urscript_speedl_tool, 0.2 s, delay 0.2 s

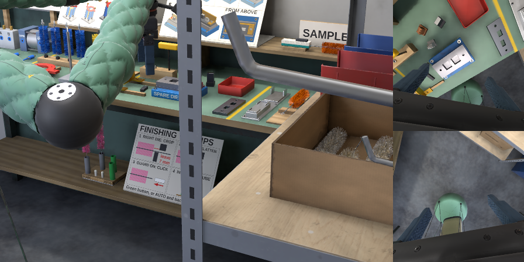R -130 421 1459, 0 100 0, 24 0 -97, 110. L -21 497 2107, 0 100 0, 24 0 -97, 110. Base. Camera 726, 0 38 92, 100 1 0

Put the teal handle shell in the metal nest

speedl(in_tool([-0.003, 0.003, -0.001, 0.00, 0.00, 0.00]), a=5) # right
rq_move(0) # right
speedl(in_tool([-0.003, 0.003, -0.004, 0.00, 0.00, 0.00]), a=5) # left
rq_move(0) # left
set_base([0.123, -0.024, -0.50])
